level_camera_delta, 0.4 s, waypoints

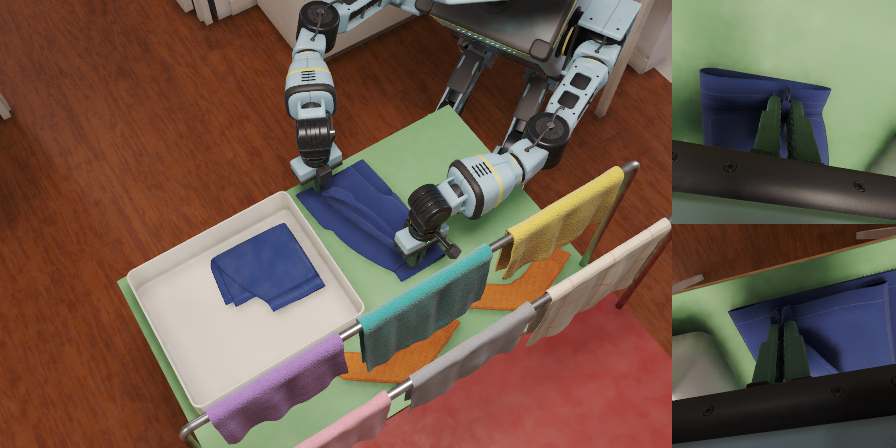R -109 1552 972, 0 100 0, 86 0 52, 4. L 109 1561 774, -11 99 -8, -85 -14 -51, 9. Base. Camera 2372, -4 87 49, 100 4 0

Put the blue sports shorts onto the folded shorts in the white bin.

R499506500500500500496 L499503500500500500499 B500500500
